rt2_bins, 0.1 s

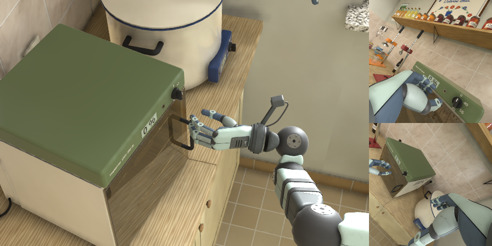R 514 -229 488, 0 0 -100, 100 0 0, 81, tips 13 -10 103, 18 89 104, 3 90 105, -11 90 102. L 652 1 315, 89 -46 -2, -46 -87 -18, 22, tips 13 -22 104, 18 -57 106, 4 -57 105, -10 -57 102. Camera 407 827 1312, 21 -61 -76, -96 -29 -3

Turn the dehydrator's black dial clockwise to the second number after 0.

0 128 128 128 128 128 128 0 128 128 128 128 128 128 128 128 128 128 128 128 131 121 127 119 130 141 184 128 128 128 128 128 128 128 128 128 128 128 128
